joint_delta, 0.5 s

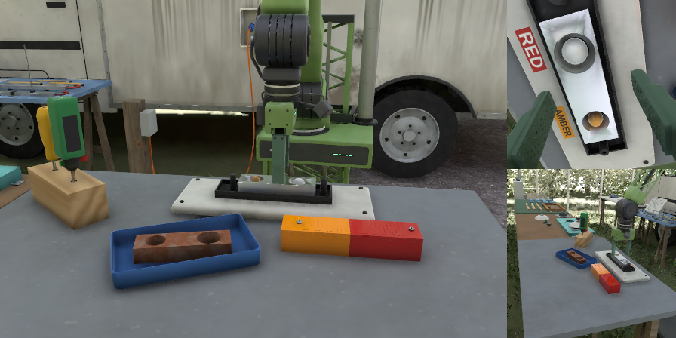R joints -4 27 122 0 31 -91, 686 43 75, 1 0 -100, 100 9 1, 75. Torso joints 571. Base. Camera 1478 186 383, -91 -23 -35, -24 97 -1

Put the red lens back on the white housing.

R438538377499586562500 B500500500
